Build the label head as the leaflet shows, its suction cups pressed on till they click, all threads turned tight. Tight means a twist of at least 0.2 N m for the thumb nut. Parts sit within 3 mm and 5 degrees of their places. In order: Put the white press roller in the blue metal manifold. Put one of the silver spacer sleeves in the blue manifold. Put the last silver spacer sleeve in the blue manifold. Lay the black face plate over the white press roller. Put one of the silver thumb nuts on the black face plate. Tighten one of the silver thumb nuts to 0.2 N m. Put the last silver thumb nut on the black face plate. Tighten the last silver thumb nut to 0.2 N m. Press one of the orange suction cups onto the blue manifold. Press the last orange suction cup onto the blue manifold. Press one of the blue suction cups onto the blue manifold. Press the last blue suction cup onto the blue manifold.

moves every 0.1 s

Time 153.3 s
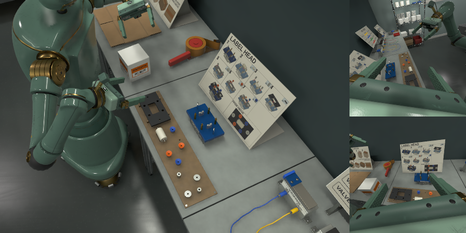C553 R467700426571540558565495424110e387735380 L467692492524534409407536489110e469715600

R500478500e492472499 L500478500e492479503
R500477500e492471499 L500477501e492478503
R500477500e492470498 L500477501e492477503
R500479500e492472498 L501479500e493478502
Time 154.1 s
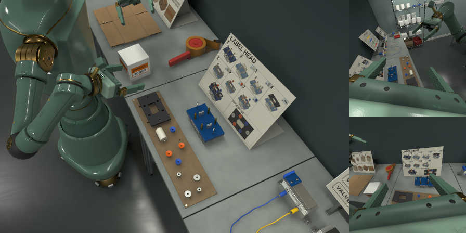C553 R468686427570541558565495424110e380713379 L467677492523534409407535489110e463698602

hold
hold
hold
hold
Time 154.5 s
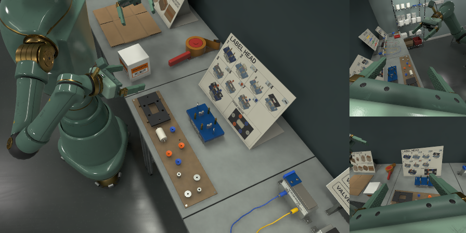C553 R468686426570541558565495424110e380713379 L468677492523534409407535489110e463698602

B500499500
B501494500
B503488501
B504481502
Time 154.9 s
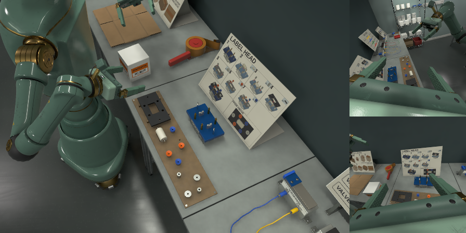C553 R468686424570541558565495425110e381713376 L468677489524534409407535489110e463698600

L500500498 B505474502
B506468502
B508463503
B509457504
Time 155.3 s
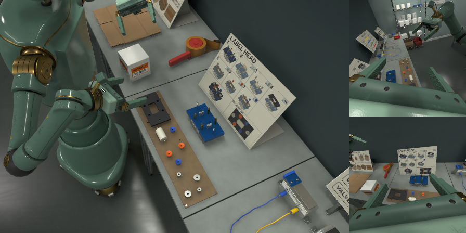C553 R471686410570541559566495425110e383713364 L469677476524534409407535488110e464698588

B510452504
B511448504
B512445504
B513441505
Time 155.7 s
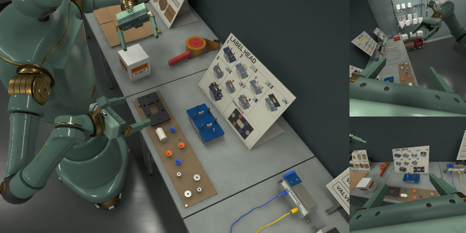C553 R474686389569541560567495426110e387713342 L473677454525534409407535487110e465698567

B513439505
B513437505
B514436505
B514436505
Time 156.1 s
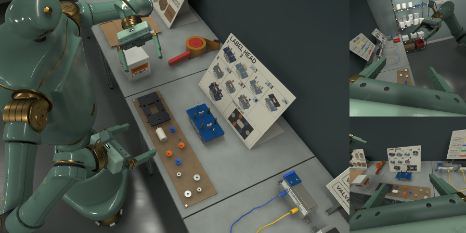C553 R479686363568541561568495427110e393713316 L476677429527534410407535486110e468698542

B513437505
B513438505
B513439505
B512442504
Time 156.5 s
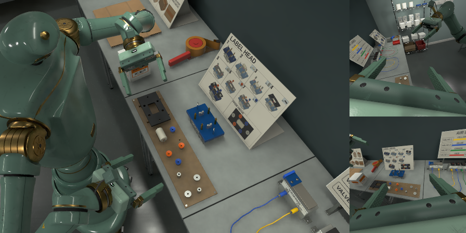C553 R484686339567541562569495428110e398713290 L481677404528534410408535484110e470698517

B511446504
B511450504
B510454504
B509459503
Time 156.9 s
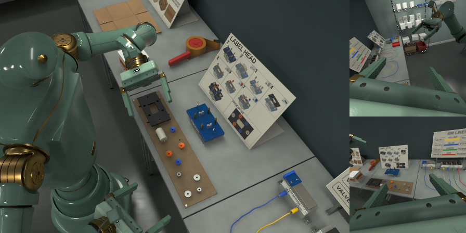C553 R489686319567541563570495429110e403713269 L484677385529534411408535483110e473698497

B507465503
B506471502
B505477502
B503484501
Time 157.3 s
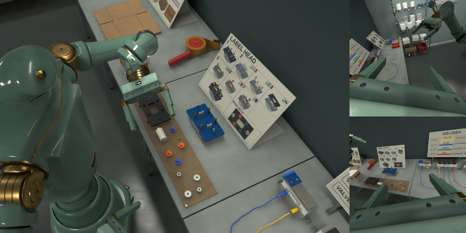C553 R491686308566541563570495429110e407713256 L486677374530534411408535483110e474698485

B502491501
hold
hold
hold
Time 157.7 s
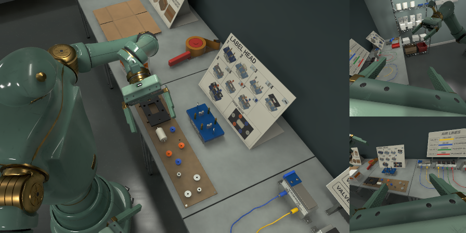C553 R492686307566541563570495429110e407713254 L487677373530534411408535483110e474698482

hold
hold
hold
hold
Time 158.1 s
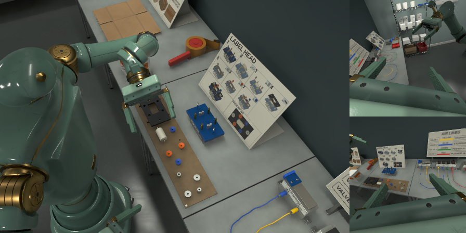C553 R492686307566541563570495429110e407713254 L487677373530534411408535483110e474698482

L500500501
L502503502500499501500
L506508507500498502500
L511516513500497503500e493517508
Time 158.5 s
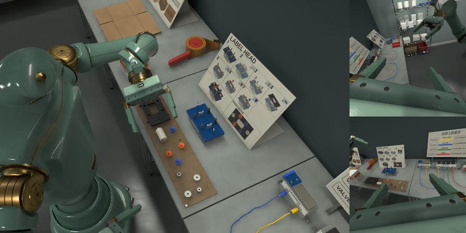C553 R492686307566541563570495429110e407713254 L488680375531534411408533481110e474700484

L516524519501495505500e490526510
L520533525502494507500e485531514
L522542530503493508500e479533518
L520551535504492509500e472536522
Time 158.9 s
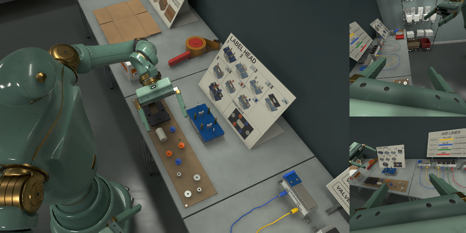C553 R492686307566541563570495429110e407713254 L497695385534540415407524474110e467712490

L517559540505491510500e467535523
L512565544507490511500e462533524
L505570546509491511500e459529524
L498571548511492511500e456523524
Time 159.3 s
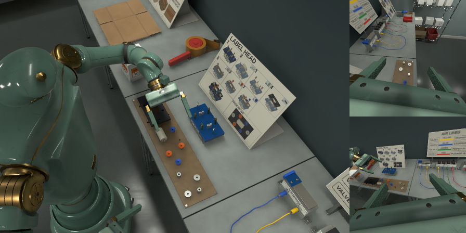C553 R492686307566541563570495429110e407713254 L501722404537554425408513464110e452726500

L490570548512493512500e455517523
L484566547513494512500e457511521
L479562544513496511500e460505519
L476554540512497510500e464501517
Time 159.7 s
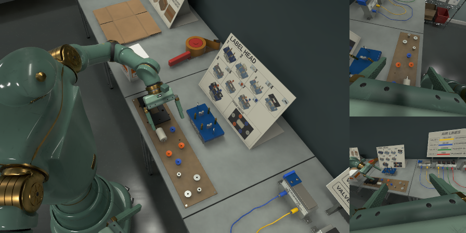C553 R492686307566541563570495429110e407713254 L494749423532571438409505459110e433731509

L475545536511498510500e469497515
L477537530510499508500e476496512
L480528524508500507500e482495509
L485519516506500505500e488496506
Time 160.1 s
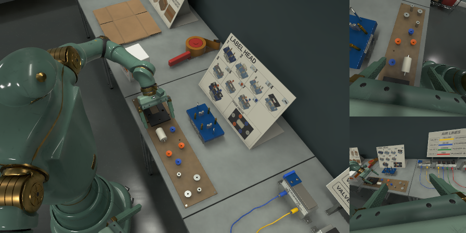C553 R492686307566541563570495429110e407713254 L485763434525581447409500458110e422730514

L491510509504500503500e494497503
hold
L499500501
hold
hold
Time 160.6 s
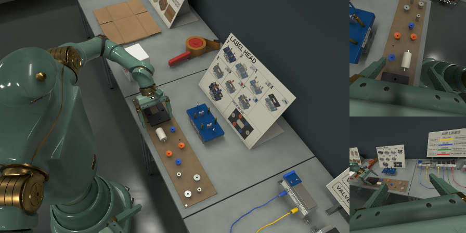C553 R492686307566541563570495429110e407713254 L484765436523583449409500458110e420729515

L500500500500500500460
L500500500500500500460
L500500500500500500460
L500499500500500500472
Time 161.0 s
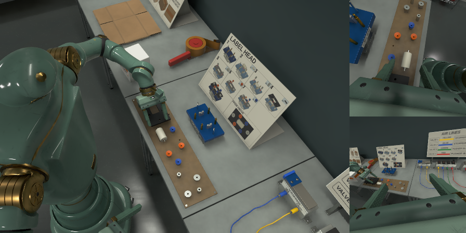C553 R492686307566541563570495429110e407713254 L484765436523583450409500458053e420729515

hold
hold
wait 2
L501508497
L503516493
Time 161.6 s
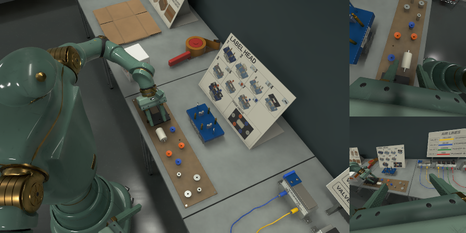C553 R492686307566541563570495429110e407713254 L484767435523583450409500458047e421730514

L505522490
L506524489
L505524490
L503522492
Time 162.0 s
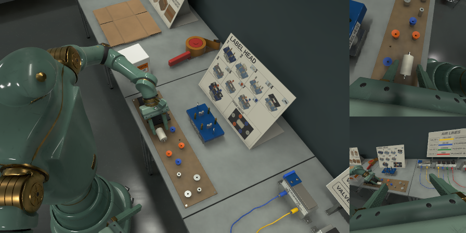C553 R492686307566541563570495429110e407713254 L486777431523583449409500458047e422736510

L502519494
L502515496
L501509498
hold
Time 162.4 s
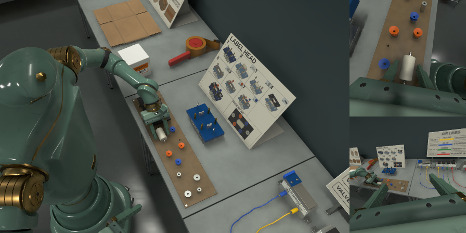C553 R492686307566541563570495429110e407713254 L487782429523583449409500458047e422740507

hold
hold
hold
L500500500500500500460
L500500500500500500460
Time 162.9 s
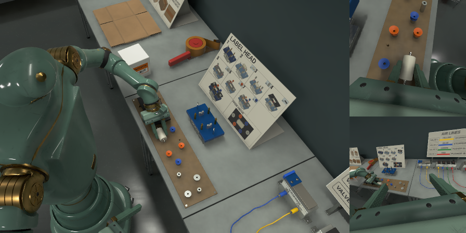C553 R492686307566541563570495429110e407713254 L487782429523583449409500458032e422740507

L500499500500500500468
hold
L500498500
L501489500
L505478501
